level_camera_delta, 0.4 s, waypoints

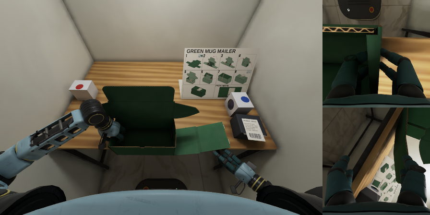R 282 584 144, -52 37 77, -49 -87 9, 112, tips 19 -66 131, 19 65 131, -19 66 131, -19 -66 131. L -210 546 217, 7 100 1, -100 7 0, 2, tips 18 11 129, 19 -7 130, -19 -7 130, -19 11 130. Base. Head 0 54. Camera 1385, 0 81 58, 100 0 0

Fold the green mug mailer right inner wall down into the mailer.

R496458503487479481500i500502500m500501499r500499499 L500508499499500500498t500471482i500542462m500541463r500457464 B500500500 E501500
